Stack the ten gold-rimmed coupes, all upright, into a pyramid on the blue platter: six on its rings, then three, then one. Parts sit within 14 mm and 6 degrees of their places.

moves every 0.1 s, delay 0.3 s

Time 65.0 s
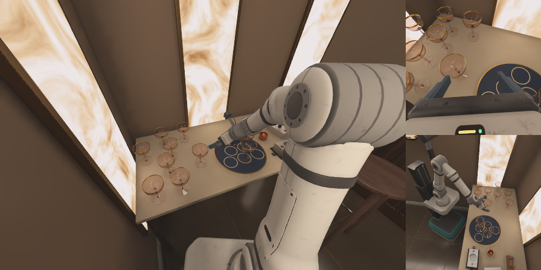C540 R514624392451575544566499575110e540522294 E503540

R486508496
R495504499
R500502500
hold
R500500500
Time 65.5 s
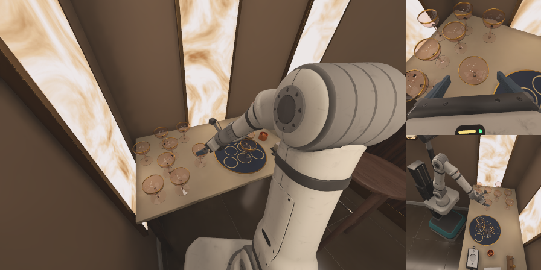C540 R500628386448576540561500580110e535521293 E503540

hold
R499501501
R494507505
R489515510
R485520512
R485520512
R489516509
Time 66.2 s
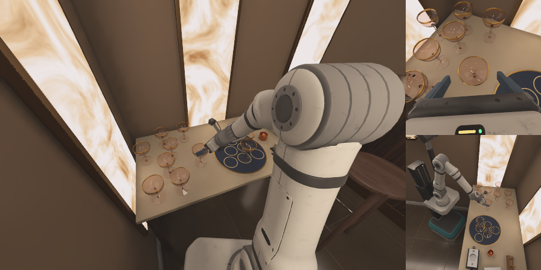C539 R499630386448576540561500580110e535522295 E503540

R493511505
R497505502
hold
hold
hold
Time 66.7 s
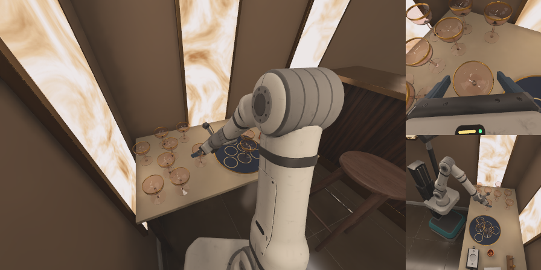C540 R493639391448576539561500580110e532526306 E503540

R500500500500500500474
hold
hold
hold
hold
hold
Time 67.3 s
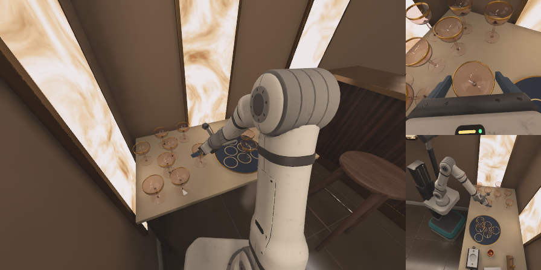C540 R493639392448576540561500580098e532526306 E503540

R500497500
R500493500
R503485502
R508477504501499500500
R519474509501498500500
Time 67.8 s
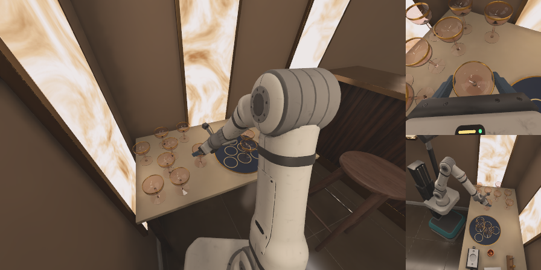C540 R493639392448576540561500580088e532526306 E503540

R532476515500496500500
R542483520500494500500
R548491523500492500500
R550496524500492501500
R551500525500492500500
